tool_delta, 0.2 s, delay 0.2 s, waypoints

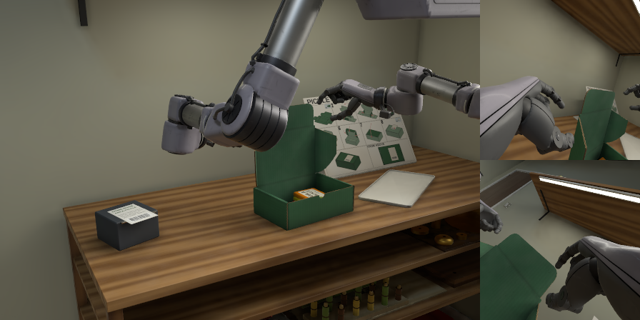R 249 243 1395, -68 59 43, -58 -80 18, 29, tips 15 16 125, 23 77 126, 5 44 75, -11 41 66, -27 37 60. L -23 289 1261, 74 49 47, 30 39 -87, 29, tips 15 -16 124, 23 -77 125, 5 -44 74, -11 -40 66, -27 -38 59. Base. Camera 525, -1 27 96, 100 3 0

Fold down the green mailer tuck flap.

R503504495489490507499t501500500i500500500m500500500r500500499l500500500 L479510531504505493499t500500500i500500500m500500499r500500500l500500499 B500500500
